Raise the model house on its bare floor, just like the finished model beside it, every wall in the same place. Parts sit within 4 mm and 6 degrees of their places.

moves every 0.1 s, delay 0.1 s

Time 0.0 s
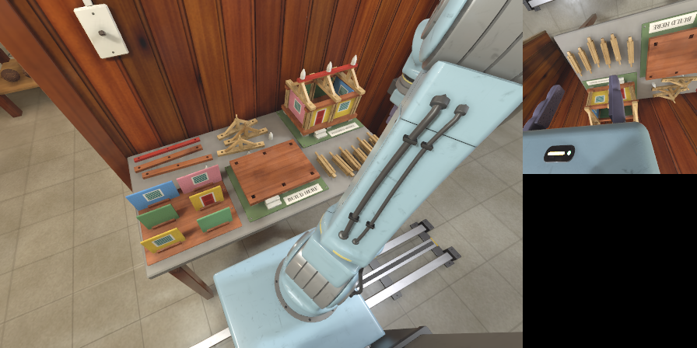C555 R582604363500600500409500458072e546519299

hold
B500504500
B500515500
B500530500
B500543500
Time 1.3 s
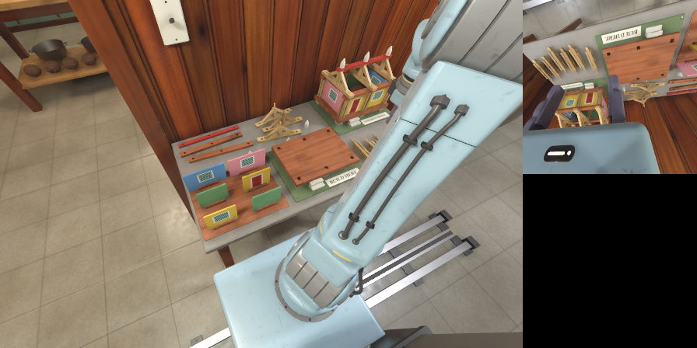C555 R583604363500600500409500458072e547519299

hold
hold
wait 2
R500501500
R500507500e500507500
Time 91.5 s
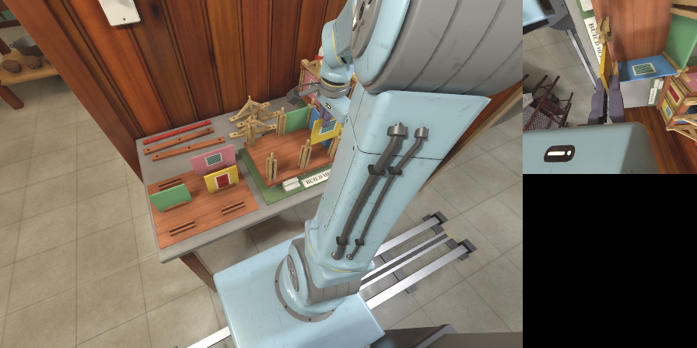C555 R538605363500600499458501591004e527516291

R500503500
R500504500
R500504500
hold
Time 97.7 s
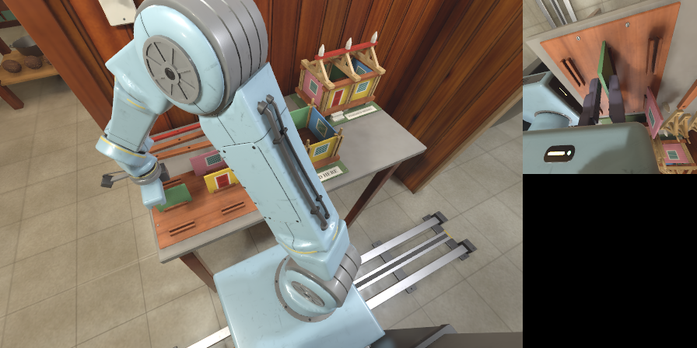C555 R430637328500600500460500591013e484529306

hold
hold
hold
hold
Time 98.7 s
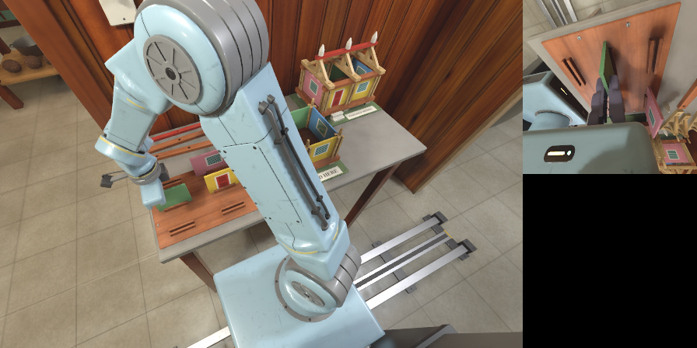C555 R430635327500600500459500591004e485528305

R501450501
R502443502
R503443503
R505441505
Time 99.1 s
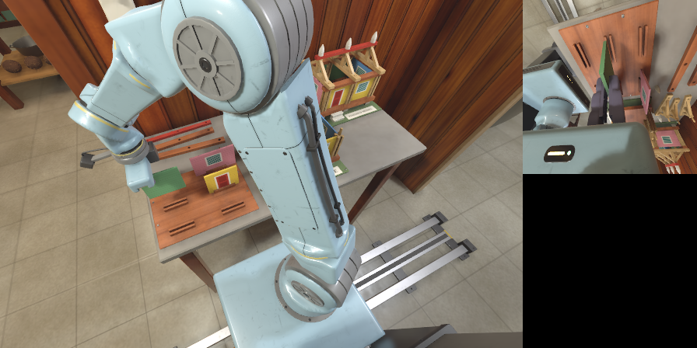C555 R431615328500600500459500591004e495522299

R508442508
R514444513
R522452519
R534469529
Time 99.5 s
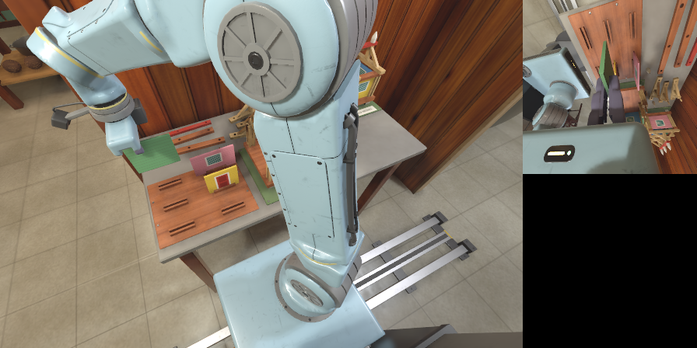C555 R434590331500600500459500591004e504519293

R543488538
R547499542
R548500542
R549500542
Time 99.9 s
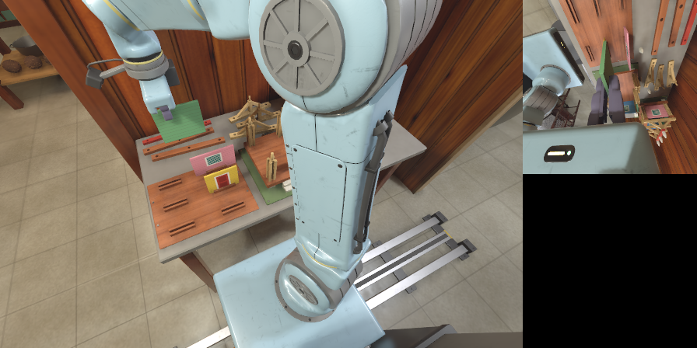C555 R452581346500600499459500591004e511517292

R548501542
R547501541
R547501541
R547500541501499500500
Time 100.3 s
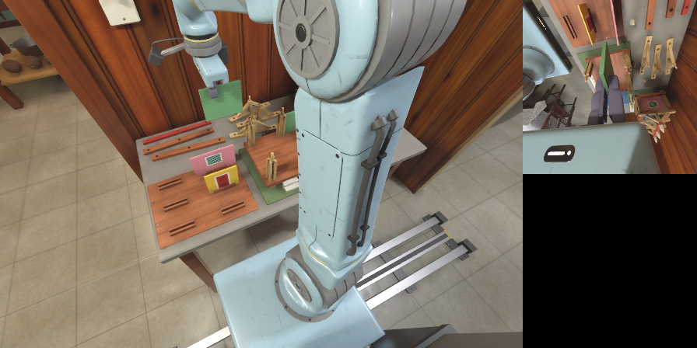C555 R473582364500600499459501591004e515517296

R546503541
R539512534
R531523527
R519529516
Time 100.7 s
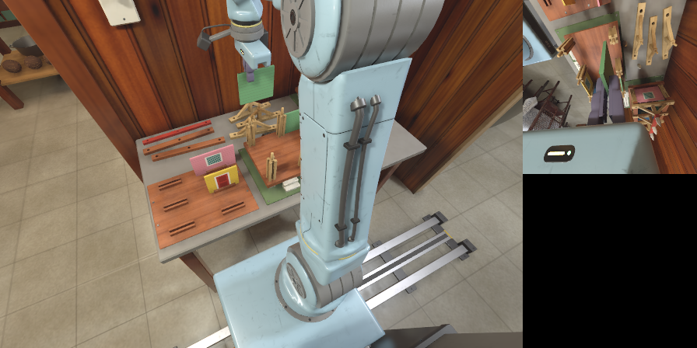C555 R492584381500600500458500591004e516519304

R509531508e502504513
R503530503
R501527501
R500522499
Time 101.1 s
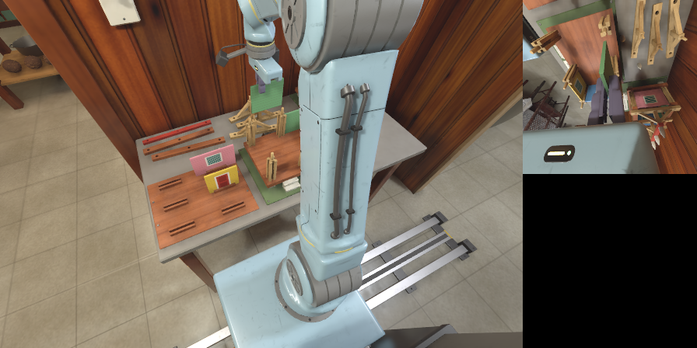C555 R497597386500600500459500591004e516521310

R499516499
R500508500
hold
R500500500
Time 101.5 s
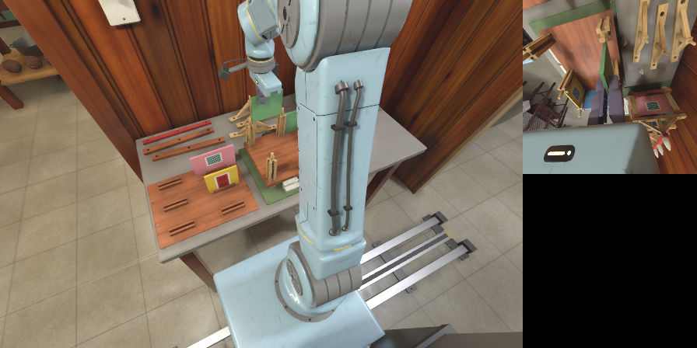C555 R497604385500600500459500591004e516522312

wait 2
R499500500
R499501500500501499500
R499502500
R500503500
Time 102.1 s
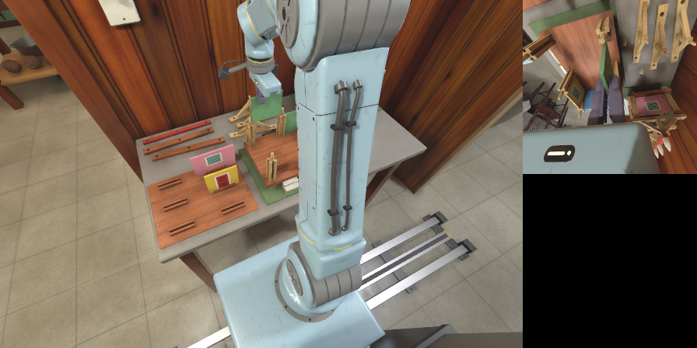C555 R497604385500600500459500591004e515522312

R500503500
R500503500
R500504500
R500504500
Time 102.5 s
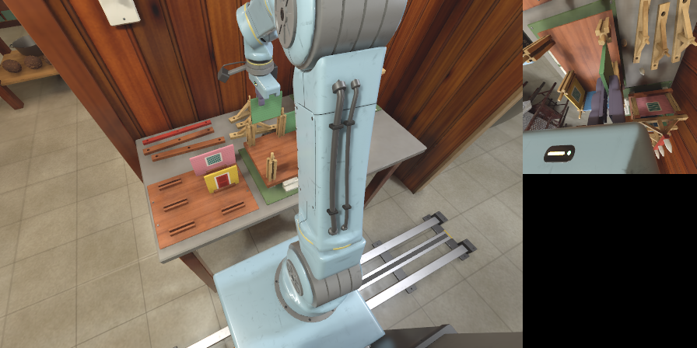C555 R497605385501600500459500591004e515522313

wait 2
R500500500
hold
R500502500
R500511500
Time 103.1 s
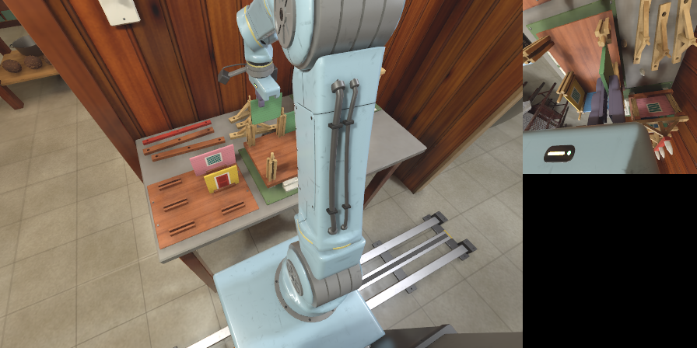C555 R497606385501600500459500591004e515522313

R500521500
R501531500
R501535500
R500533500
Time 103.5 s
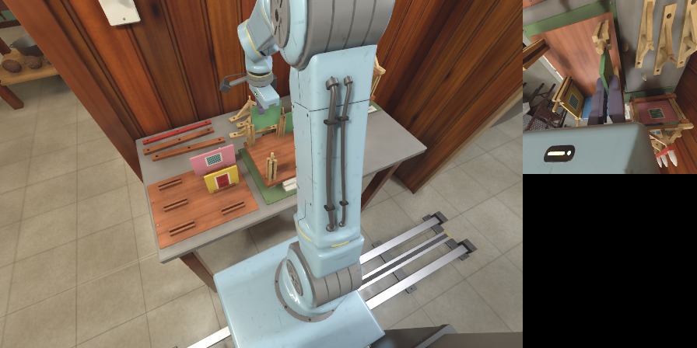C555 R497615385501600500459500591004e514524316

R500527500
R500517500
R500510500
R500505500
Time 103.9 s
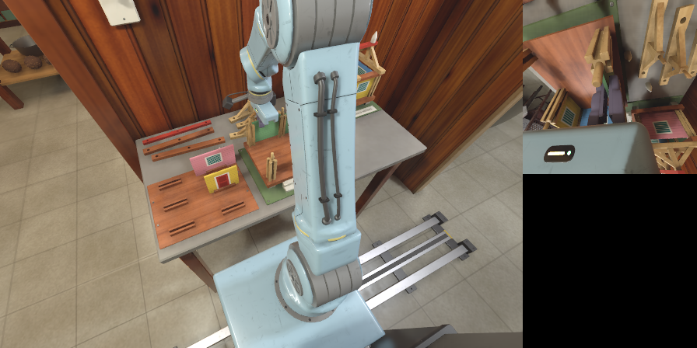C555 R497627385501600500460500591004e512527322

hold
hold
R500501500500500500510
R500501500500500500507
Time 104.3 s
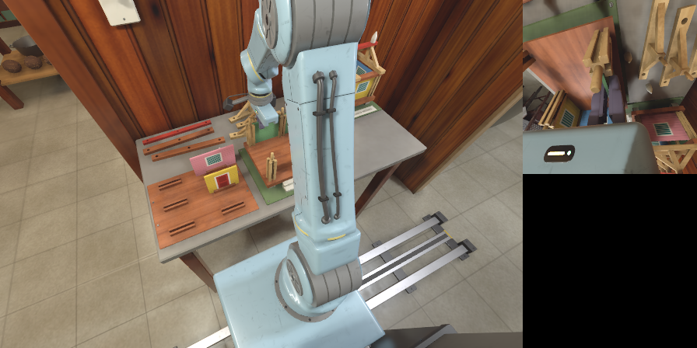C555 R497627386500600500460500591004e512527322

hold
hold
hold
R499499502
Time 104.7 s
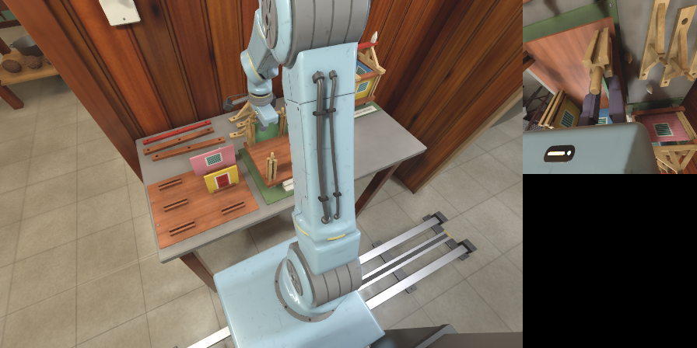C555 R497628386500600500460500591013e512527322

R499493503
R499483502
R498469498
R495456494
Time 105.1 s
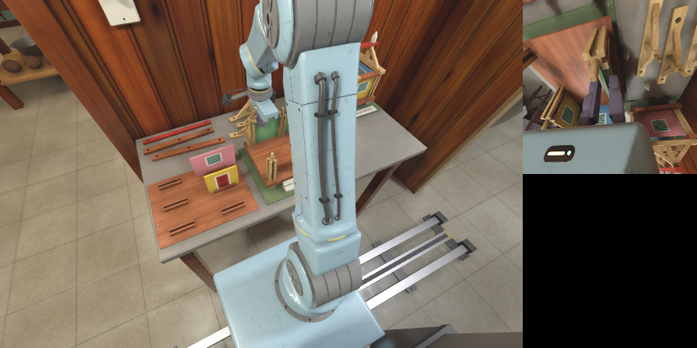C555 R497622386500600500459500591013e512526321

R488456484500500500503
R476469470
R466482458499500500504
R462493453
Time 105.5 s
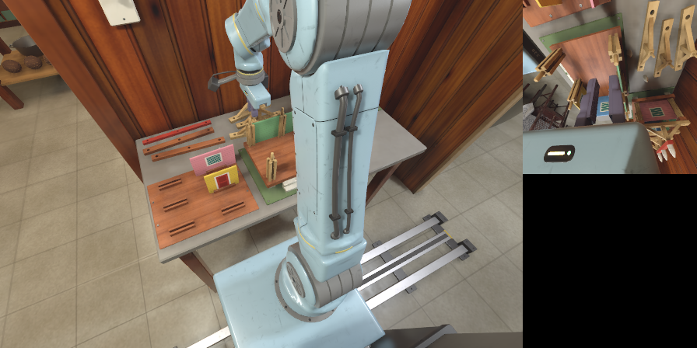C555 R489607377500600500460500591017e514521309

R462499452
R461500450
R463507453
R469519461
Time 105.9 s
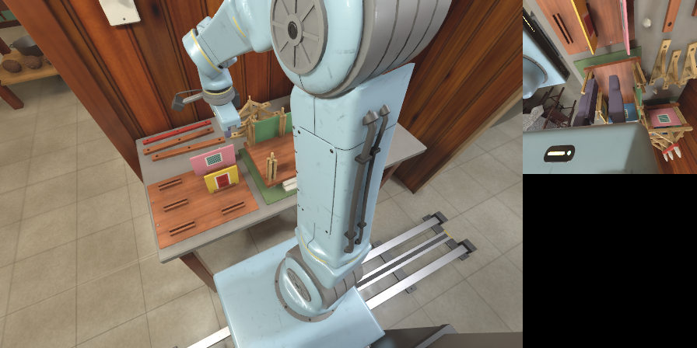C555 R473606356500600500460500591018e514518297

R476532470
R487541483
R494543492
R498535497
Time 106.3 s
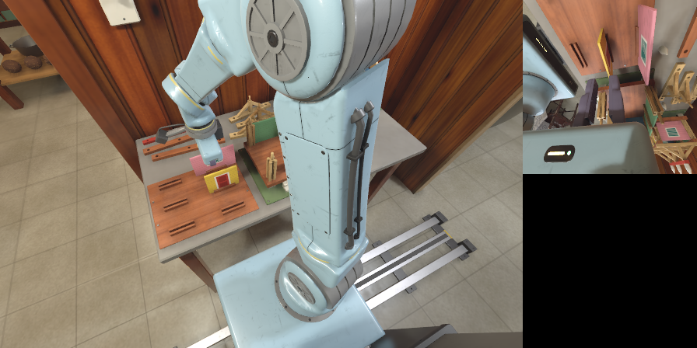C555 R464621345501600500460501592018e509519297

R499522498
R500509500500499500500
hold
hold
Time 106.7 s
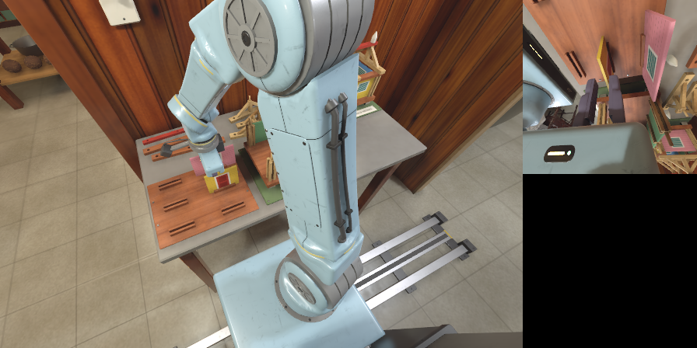C555 R464629344500600500459501591018e504521302

hold
hold
R501508499500500500497
R501517499500500501495
R500520499
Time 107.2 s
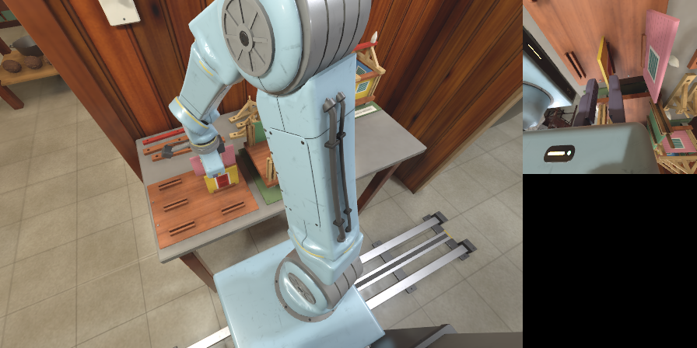C555 R464631344500600499459501591014e504521303

R501517498
R501511498
R501504498
R501500498
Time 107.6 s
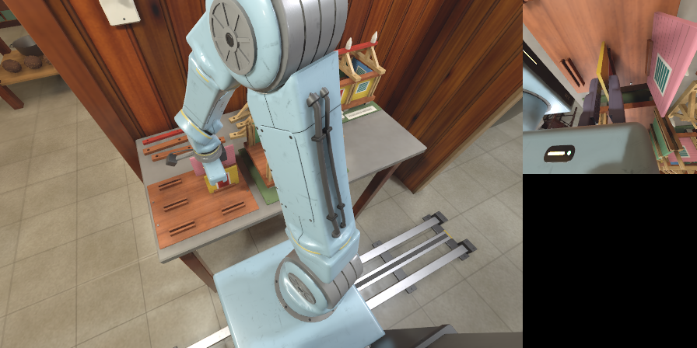C555 R464637343500600499459500591013e501523307

hold
hold
R500500499500500500487
hold
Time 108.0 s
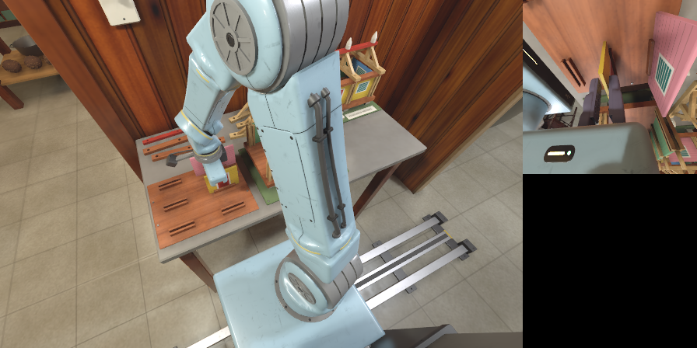C555 R464637343499600499459500591013e501523306

R500500500
hold
hold
hold
R500490500
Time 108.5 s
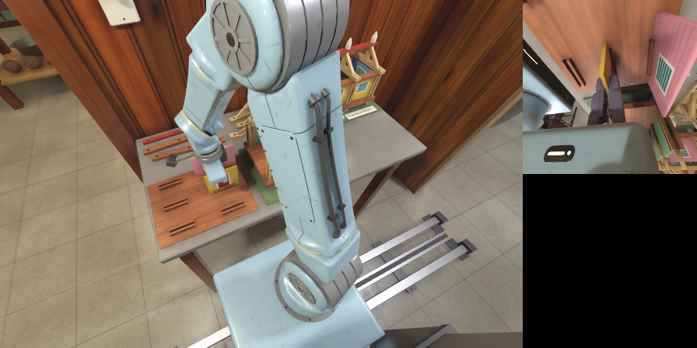C555 R464637343499600500459500591004e501523306

R501477500
R502462500
R503451501
R507446501
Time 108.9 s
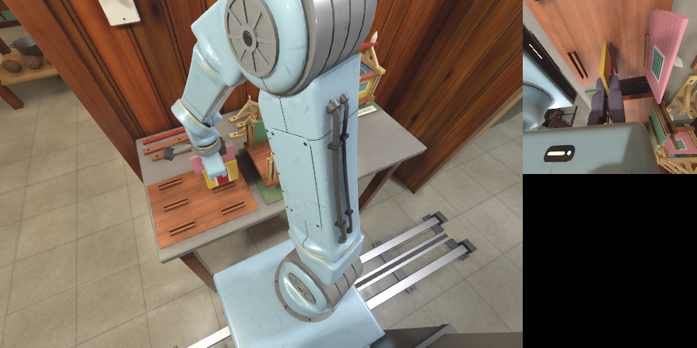C555 R465627343499600500459500591004e506520301

R513446502
R525452505
R538461507
R549473509
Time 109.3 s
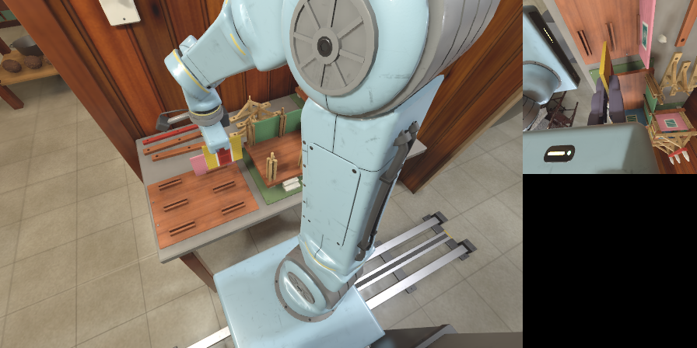C555 R471605344499600500459500591004e518516289

R556481510
R559486511
R559490511
R553497509
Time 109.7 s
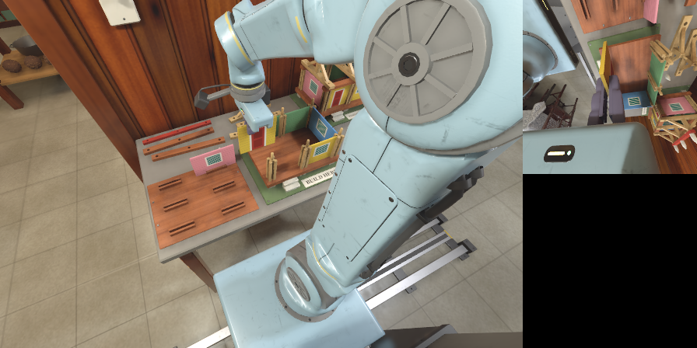C555 R494595348499600500459500591004e527515279

R544505508
R527515505
R510522502
R501521500
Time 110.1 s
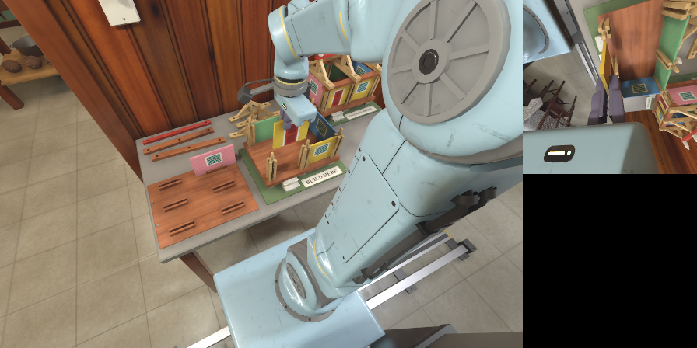C555 R512597351499600499459500591004e529515278

R500516500
R500508500
R500503500
hold
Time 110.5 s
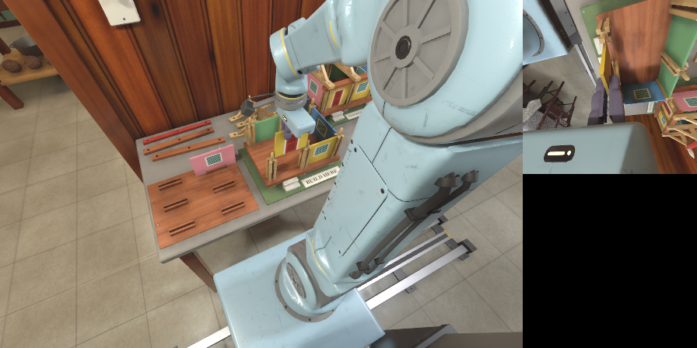C555 R513604351500600499459500591004e528515280

hold
R500500501500499500500
R500501501
R500503500
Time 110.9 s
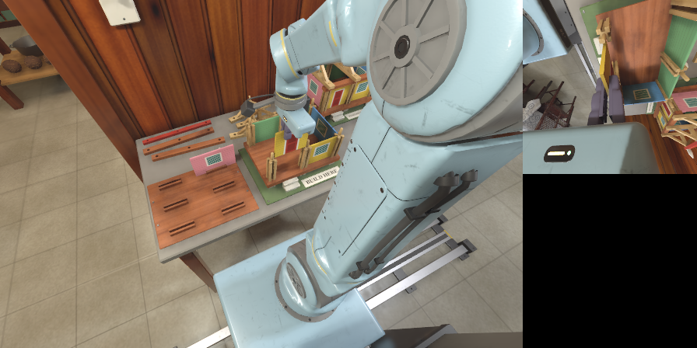C555 R513604351500600500458500591004e528515281

R500503500
R500503500
R500503500
R500504500
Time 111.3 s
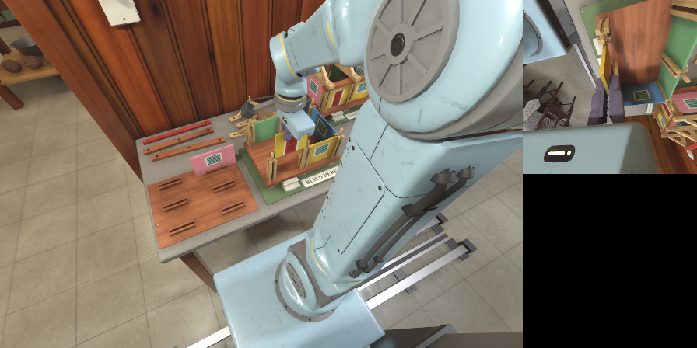C555 R513605351500600500458500591004e527515281

R500504500
R500503500
hold
hold
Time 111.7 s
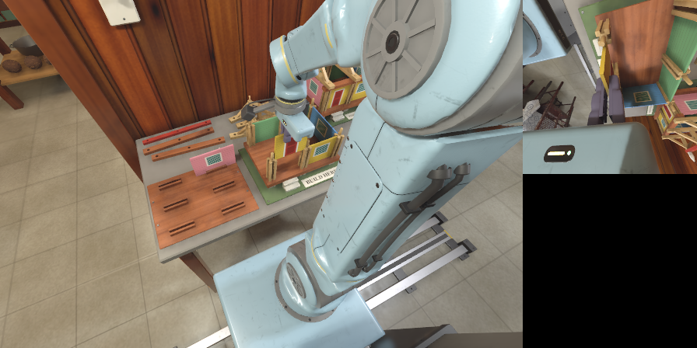C555 R513607351500600500458500591004e527515282

hold
R500510500
R500521500
R500532500
R500536500
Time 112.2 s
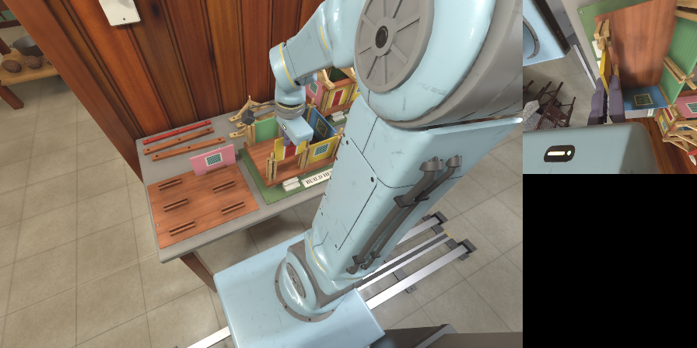C555 R513611351500600499458500591004e526515285

R500534500
R500526500
R500517499
R500511500
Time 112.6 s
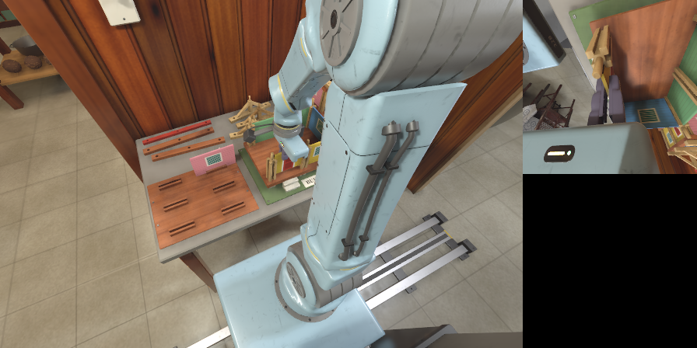C555 R513625351500600499458500591004e522516294

hold
hold
R500501500500499500510
R500501500500499500507
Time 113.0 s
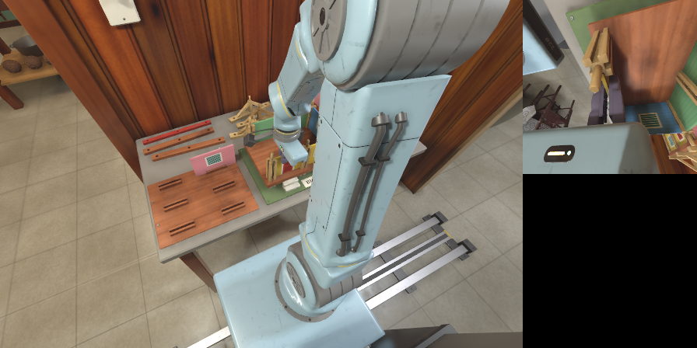C555 R513627351500600500458500591004e521517296

R500501500500500500500
hold
hold
R499499501
R499497503
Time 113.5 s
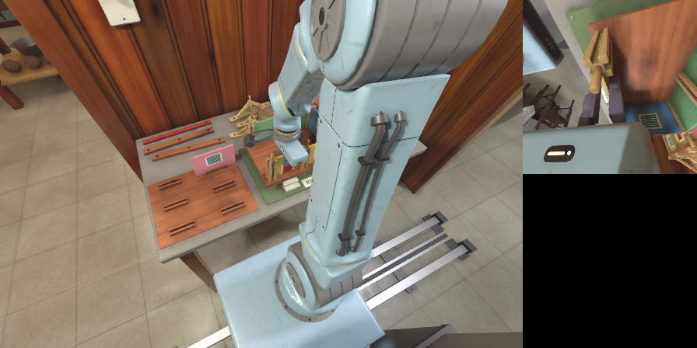C555 R513628351499600500458500591013e521517296

R499489502
R499479501
R496465500
R490456501500500501503
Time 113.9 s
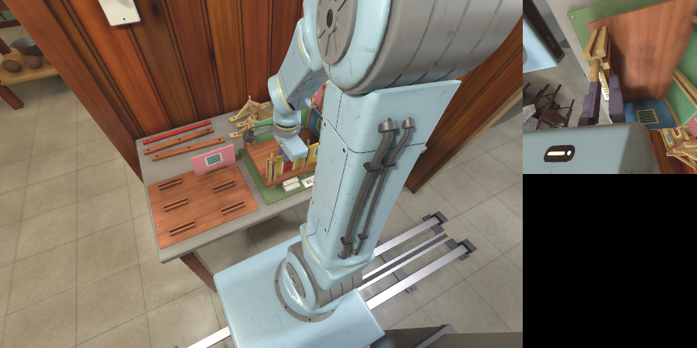C555 R512623352499600500458500591013e522516293

R475459503499500502500
R458471506498500503500
R445486508498500504500
R441496508498500504500
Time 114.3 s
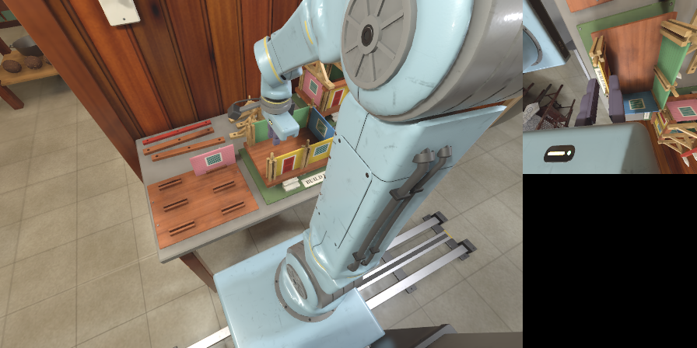C555 R502607353497600498458500591016e524515286

R440501508498500504500
R438501508498500505500
R439501508498500505500
R441503508498500505500
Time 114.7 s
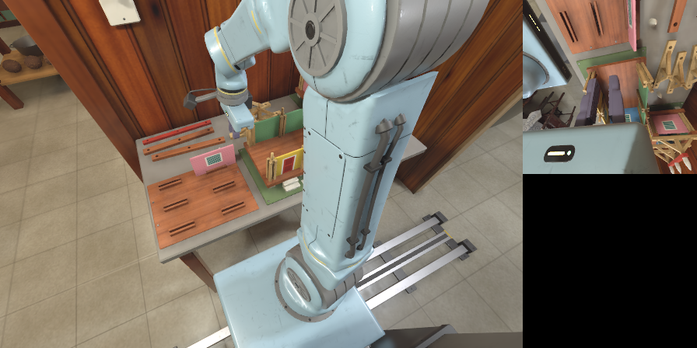C555 R476605357491600496458500591016e516517296

R448516507498500504500
R460529505499501503500
R474540504499500503500
R487543502
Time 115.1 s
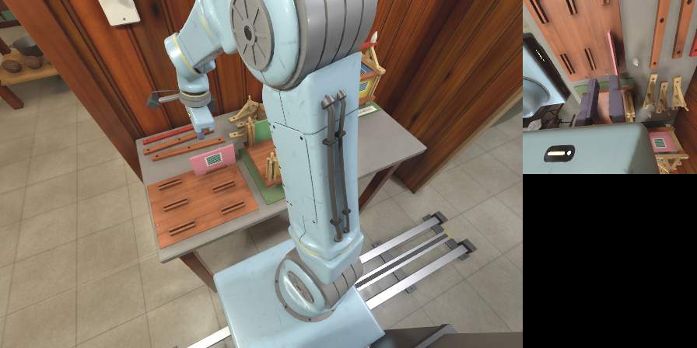C555 R454612360486599493459501591016e504522306

R495538501
R498527500
R500515499
hold
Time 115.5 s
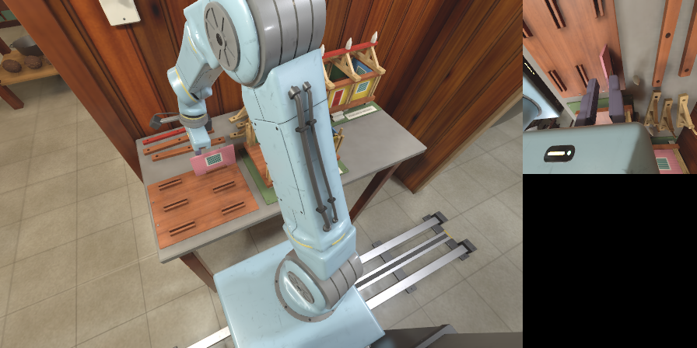C555 R451627360484598492458501591016e498526314

hold
hold
R501509500500501500500
R502517499500501500497
